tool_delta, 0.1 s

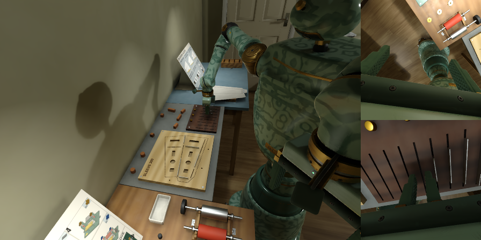R 117 708 1007, 0 100 0, 25 0 97, 17. L 177 319 157, 0 100 0, -43 0 90, 110. Base. Camera 762, -5 60 80, 100 8 0

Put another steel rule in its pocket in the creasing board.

R497525507500500500500 L500500500 B500500500
